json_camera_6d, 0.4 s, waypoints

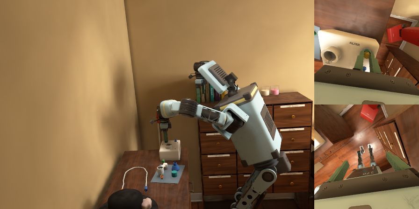R 334 -78 2226, 10 96 25, 42 -27 87, 110. L 60 235 2012, 10 96 24, 12 -25 96, 17. Base. Camera 837, -10 -96 -25
{"right": {"position": [0.334, -0.078, 2.226], "rotation": [-0.901, -0.022, 0.434, 0.423, -0.268, 0.865], "gripper": 0.110}, "left": {"position": [0.060, 0.235, 2.012], "rotation": [-0.988, 0.062, 0.141, 0.121, -0.255, 0.959], "gripper": 0.017}, "base": [0.000, 0.000, 0.000]}

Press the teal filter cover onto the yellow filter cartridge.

{"right": {"position": [0.334, -0.078, 2.226], "rotation": [-0.901, -0.022, 0.434, 0.423, -0.268, 0.865], "gripper": 0.110}, "left": {"position": [0.060, 0.235, 2.012], "rotation": [-0.988, 0.063, 0.142, 0.121, -0.255, 0.959], "gripper": 0.032}, "base": [0.000, 0.000, 0.000]}
